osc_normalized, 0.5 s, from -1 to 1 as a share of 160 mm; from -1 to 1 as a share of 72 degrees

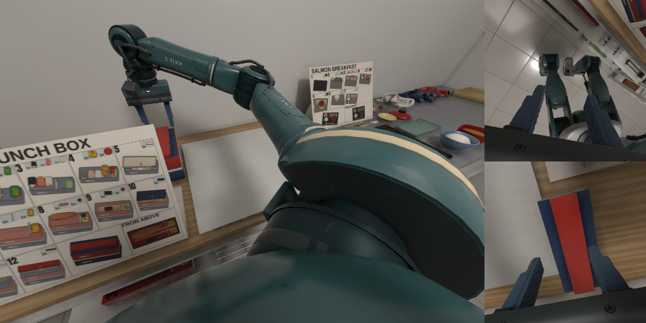R 562 -277 192, 1 1 -100, 53 85 1, 58. L 282 234 221, -4 -27 -96, -12 -95 28, 50. Base. Head -53 42. Camera 80 -67 444, 45 -59 -67, -80 -60 0

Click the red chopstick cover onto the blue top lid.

[-0.113, 0.008, 0.053, 0.000, 0.000, 0.000, -0.64, 0.000, 0.000, 0.000, 0.000, 0.000, 0.000, 0.09, 0.000, 0.000, 0.000, 0.000, 0.000]
